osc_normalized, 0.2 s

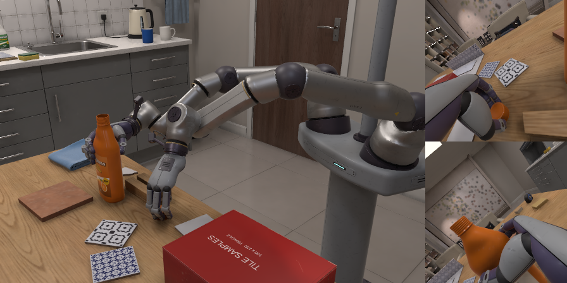R 836 -60 142, 20 95 -22, 98 -21 0, 60, tips 17 6 137, 25 82 137, 5 84 137, -15 87 133. L 719 106 22, 0 0 -100, -64 -76 0, 30, tips 16 -27 137, 25 -74 138, 6 -73 138, -13 -67 134. Camera 906 998 589, -32 -87 -38, -94 35 -1

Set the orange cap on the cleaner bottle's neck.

[0.002, 0.005, 0.119, 0.000, 0.000, 0.000, 0.15, 0.000, 0.000, 0.000, 0.000, 0.000, 0.000, 0.000, 0.000, 0.000, 0.000, 0.000, 0.000, 0.000, 0.000, 0.124, 0.000, 0.000, 0.000, 0.71, 0.000, 0.000, 0.000, 0.000, 0.000, 0.000, 0.000, 0.006, -0.004, 0.000, 0.000, 0.000]
